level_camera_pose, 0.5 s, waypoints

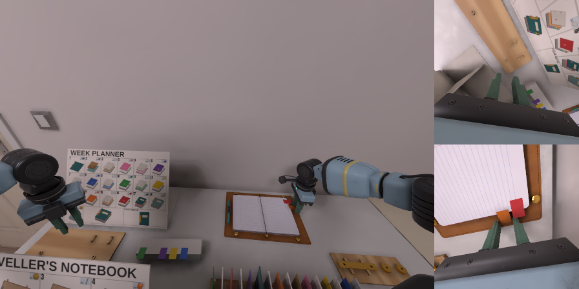R 347 582 479, -1 100 0, 9 0 100, 28. L -411 422 284, 0 100 0, 77 0 63, 24. Base. Camera 597, 0 49 87, 100 0 0
R587646370499600500509500600028 L397605321500600500577500563024 B500500500

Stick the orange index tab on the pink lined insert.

R587646370499600500509500600020 L397606321
